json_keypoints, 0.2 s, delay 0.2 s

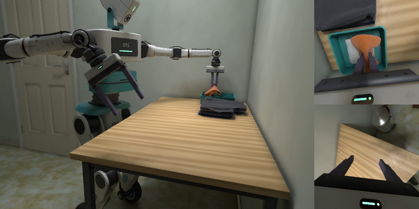R 494 -344 960, 47 30 -83, -70 -44 -56, 100. L 405 686 899, 1 0 -100, -94 -33 -1, 17. Base. Camera 997 -857 1120, -58 79 -22, 80 59 2
{"right": {"points": [436.8, -379.4, 1059.6, 535.9, -317.3, 993.7, 451.2, -370.2, 926.5]}, "left": {"points": [403.6, 686.5, 1019.1, 387.3, 680.1, 898.9, 421.9, 692.3, 899.2]}, "base": [0.0, 0.0, 0.000]}

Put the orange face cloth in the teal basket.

{"right": {"points": [436.9, -379.5, 1059.6, 536.0, -317.3, 993.6, 451.3, -370.2, 926.4]}, "left": {"points": [418.1, 691.1, 1009.7, 407.6, 687.8, 889.2, 435.6, 697.3, 890.2]}}
